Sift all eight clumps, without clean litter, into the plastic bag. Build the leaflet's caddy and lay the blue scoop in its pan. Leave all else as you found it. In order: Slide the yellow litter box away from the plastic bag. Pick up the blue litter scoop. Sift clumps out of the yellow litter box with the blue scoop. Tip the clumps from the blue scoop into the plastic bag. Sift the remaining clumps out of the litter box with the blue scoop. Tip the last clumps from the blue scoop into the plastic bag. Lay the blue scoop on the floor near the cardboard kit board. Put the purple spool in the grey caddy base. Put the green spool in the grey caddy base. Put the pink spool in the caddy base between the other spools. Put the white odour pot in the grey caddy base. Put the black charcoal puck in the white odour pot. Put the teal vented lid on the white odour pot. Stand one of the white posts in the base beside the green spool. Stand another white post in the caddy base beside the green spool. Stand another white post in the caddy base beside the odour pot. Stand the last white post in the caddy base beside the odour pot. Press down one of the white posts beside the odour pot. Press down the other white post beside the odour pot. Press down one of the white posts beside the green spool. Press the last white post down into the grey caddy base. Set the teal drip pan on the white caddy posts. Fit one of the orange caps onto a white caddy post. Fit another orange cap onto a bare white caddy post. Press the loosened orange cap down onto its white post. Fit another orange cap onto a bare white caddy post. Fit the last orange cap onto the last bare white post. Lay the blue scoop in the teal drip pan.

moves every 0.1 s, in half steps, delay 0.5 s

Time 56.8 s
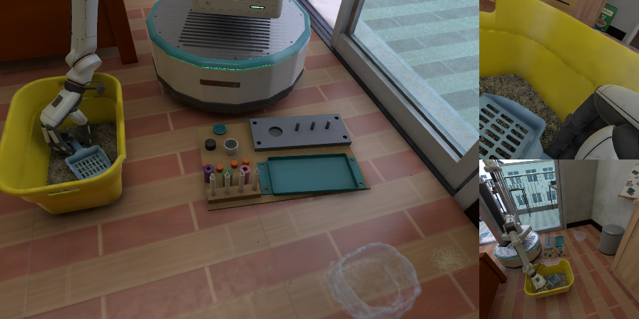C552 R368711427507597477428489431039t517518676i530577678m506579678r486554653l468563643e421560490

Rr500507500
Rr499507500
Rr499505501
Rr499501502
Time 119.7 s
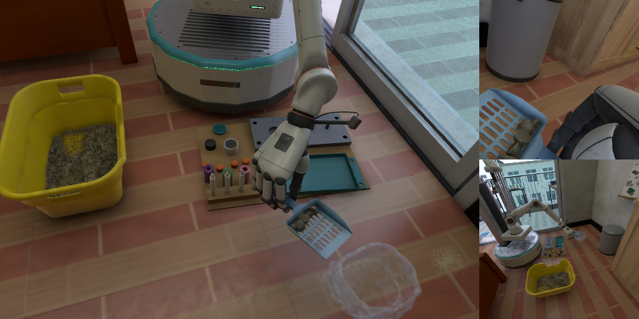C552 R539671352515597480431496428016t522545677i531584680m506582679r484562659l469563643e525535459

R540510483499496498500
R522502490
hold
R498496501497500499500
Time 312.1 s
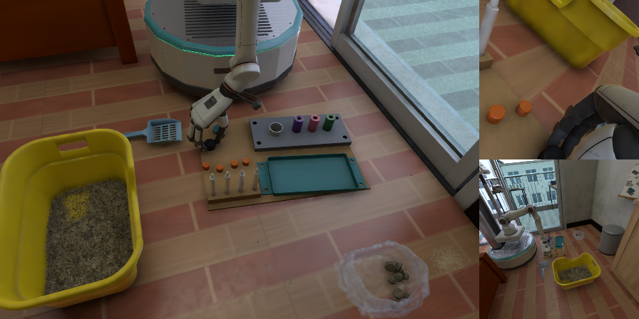C552 R483713437500600500411500455033t521539677i534594679m509593678r486557594l470555585e509547471

Rr500500496l501501497
R500496500r500501496l500501497
R504482500
R512468503t501511498r500501496l500501497
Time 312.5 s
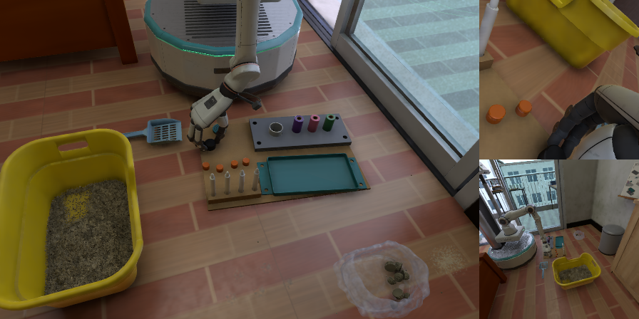C552 R483713438500600500411500455031t521541676i534594678m509591677r486557589l470557580e509547471

R538466510500498500500
R567474519500494500500r499501497l500501497
R587476522500492500500
R589476524502492500500m500496499r499502498
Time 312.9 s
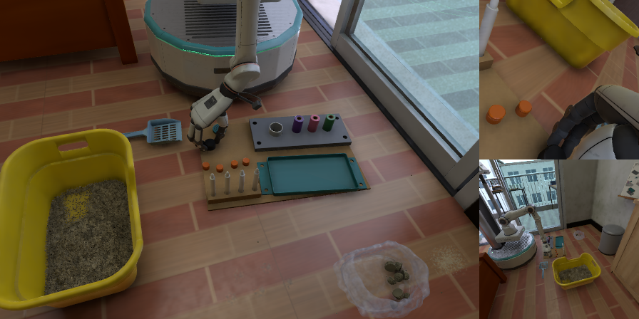C552 R483713438500600500411500455031t521541676i534594678m509591677r486558585l470558576e509546471

R591474522502492498500
R591474524500492498500
R593474524500492498500
R593476524502492498500
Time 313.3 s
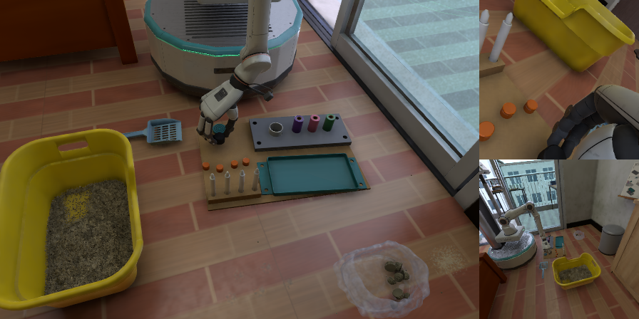C552 R496705441499600500412499452031t521541676i534594678m509591677r486559581l469559573e519539476

R595474523502492498500
R591476522502492498500
R587480522502492498500
R575490520502492498500
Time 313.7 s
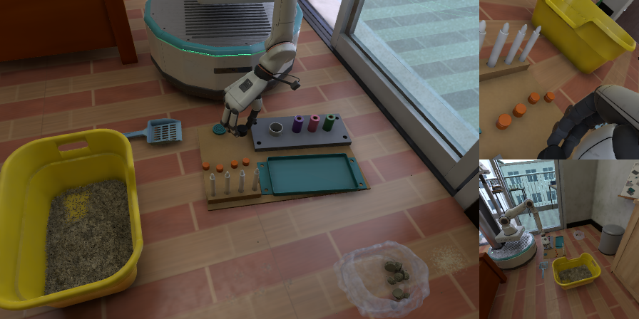C552 R514701445499600499415499448031t521541676i534594678m509591677r486560580l469559572e531535482

R549508512
R520522505
R504518500
hold
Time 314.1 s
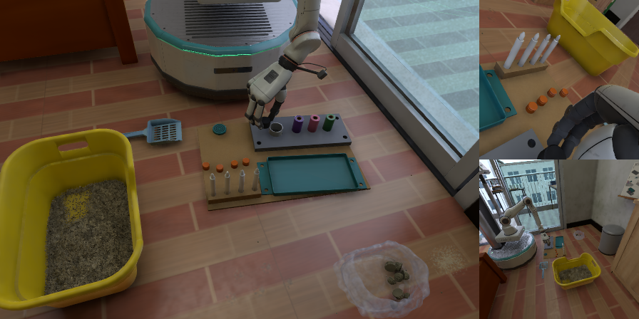C552 R536695451499600500418499442031t521541676i534594678m509591677r486560580l469559572e545531494

R500498500
hold
R500500500
R500510502
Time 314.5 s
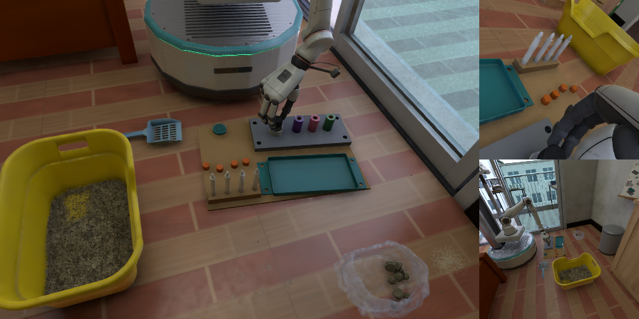C552 R543698453499600500419500441031t521541676i534594678m509591677r486560580l469559572e550533496

R500520504
R500522502
R500520502
R500516502
R502514500
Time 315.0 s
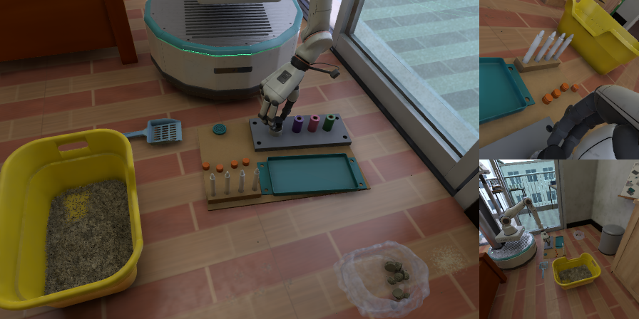C552 R543698453500600500420500441031t521541676i534594678m509591677r486560580l469559572e550535495

hold
R502512502
hold
hold
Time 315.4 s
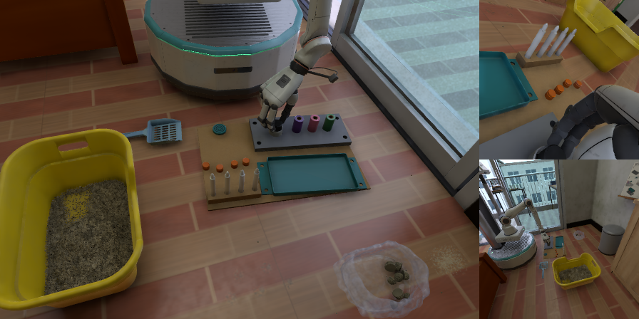C552 R543703453500600501420500441031t521541676i534594678m509591677r486560580l469559572e551538494

R502506502t500506498i499497499m500498500
R502500500t500500499i500499500m500499500
R502500500t500499500i500501500m500501500
R500498502t500499500i500502500m500502500
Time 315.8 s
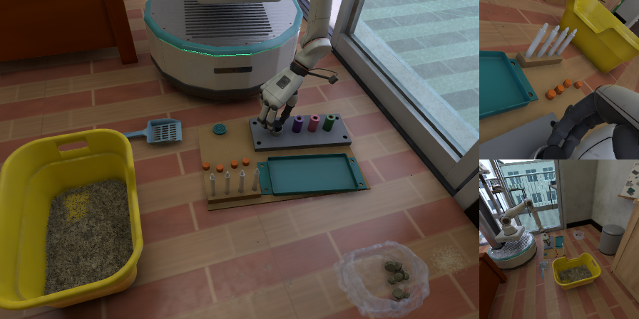C552 R542703453499600500420499441030t521540676i534593678m509590676r486560580l469559572e551539494

R500490502t500499500i500503500m500503500
R494480502t500498500i500503500m500503500
R468480502500506500500t500494500i500505500m500506501r500500504l501498503
R438488505500512500500m500506501r500498505l501496505
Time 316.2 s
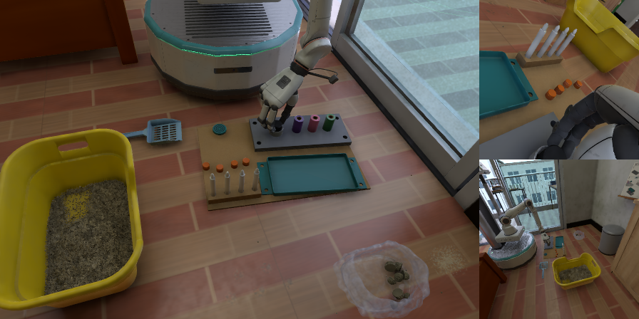C552 R543703453499600500420500441032t521539676i534594678m509590676r486560580l469559572e551539494

R416500506500516500500m500505501r501496507l501497508
R408506508500518500500m500503501r500498508l500499504
R404510507500518500500l500500503
R404510507498518500500r500501505l501500502
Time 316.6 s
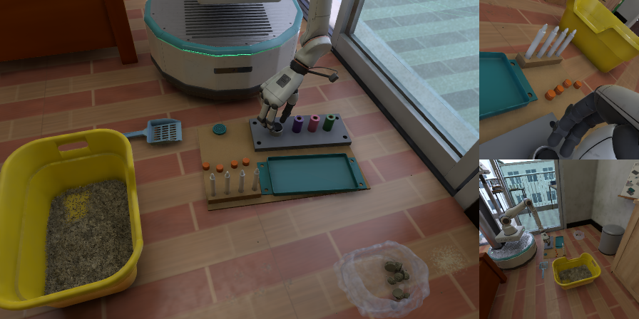C552 R542701453500600500420500441036t521537676i534597678m509593676r486560580l469559572e550537495

R406510507498518502500r500500503l501500502
R403510509500520502500r500500503l501500502
R412508508500518502500l500500503
R418508506498516502500
